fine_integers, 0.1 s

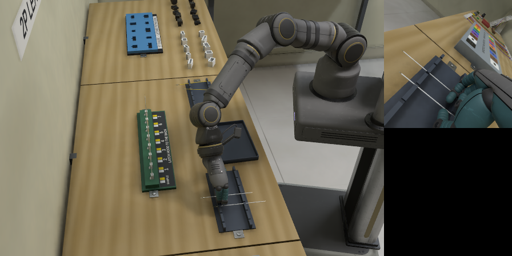R 365 469 813, -11 -3 -99, -25 97 0, 6, tips 15 26 91, 15 53 92, 5 37 62. Base. Camera 323 1222 1647, 12 -77 -63, -99 -16 0
36514,46864,81296,3844,-30011,232,599,1491,2619,9071,1473,5258,9187,508,3699,6188,0,0,0

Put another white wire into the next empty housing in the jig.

35516,46828,82112,3843,-30012,234,598,1497,2637,9092,1455,5285,9197,503,3701,6120,-4,-10,1
